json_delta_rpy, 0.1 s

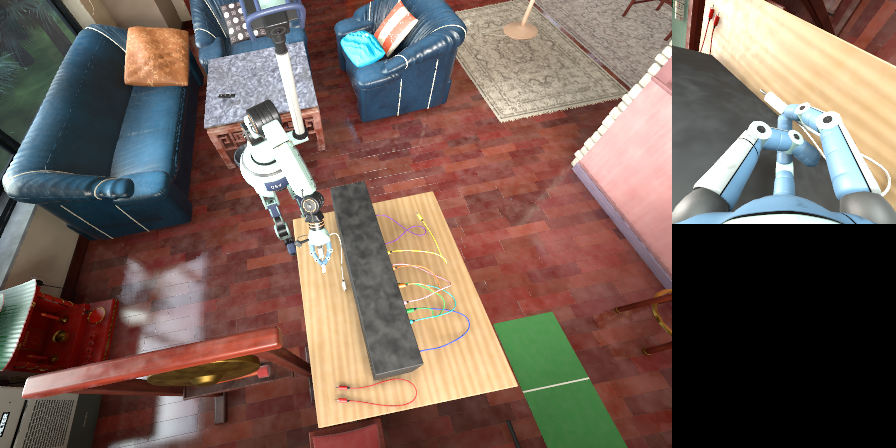R 684 46 148, 60 -18 -78, -76 19 -62, 13, tips 0 28 99, 7 5 146, -6 5 146. Base. Camera 1189 6 1254, -50 12 -86, 38 92 -9

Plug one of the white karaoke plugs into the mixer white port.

{"arm": {"position": {"x": -5.8, "y": -1.8, "z": 16.0}, "rotation": {"roll": -0.5, "pitch": -0.7, "yaw": 0.1}, "grip": 0.10}}
